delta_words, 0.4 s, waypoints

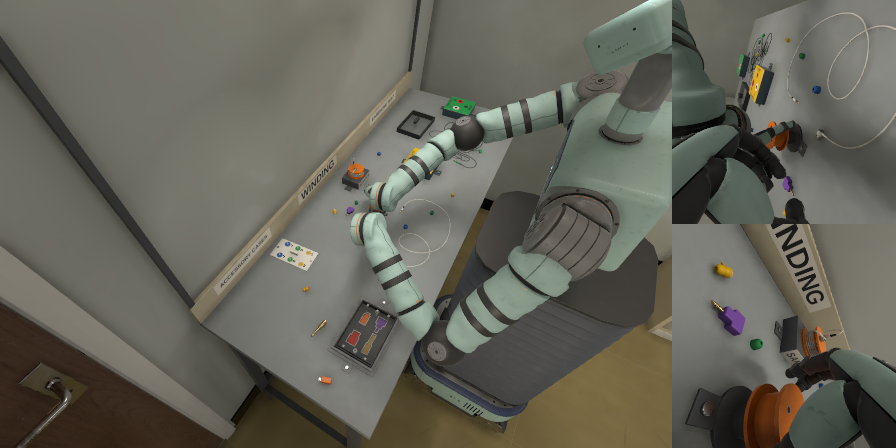R 109 868 802, 32 91 25, -49 -7 87, 81, tips 14 -7 104, 18 93 103, 3 82 105. L 55 799 623, -35 91 24, -55 1 -83, 14, tips 14 -21 91, 15 -57 92, 5 -38 64. Base. Camera 906, -3 77 64, 100 3 0

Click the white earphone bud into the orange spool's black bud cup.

R left 1 up 45 near 8 tipaway 1 ccw 2 tipleft 1 close 8t499504501i499489502m500501500 L right 1 down 2 near 2 tipaway 0 open 1t500500500m500499501 B500500500
